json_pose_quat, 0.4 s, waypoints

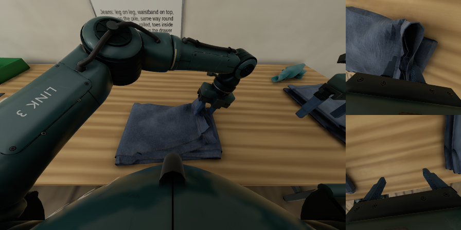R 349 -452 952, 1 0 -100, 0 -100 0, 100. L 419 -115 875, 0 32 -95, -2 -95 -32, 36. Base. Head 0 48. Camera 108 0 1211, 67 0 -74, 0 -100 0
{"right": {"position": [0.349, -0.452, 0.952], "rotation": [0.001, -1.000, 0.000, -0.003], "gripper": 0.100}, "left": {"position": [0.419, -0.115, 0.875], "rotation": [0.160, -0.987, 0.011, 0.002], "gripper": 0.036}, "base": [0.000, 0.000, 0.000], "head": [-0.001, 0.837]}

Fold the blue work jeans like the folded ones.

{"left": {"position": [0.419, -0.136, 0.868], "rotation": [0.099, -0.995, 0.007, 0.002], "gripper": 0.040}, "head": [-0.002, 0.837]}
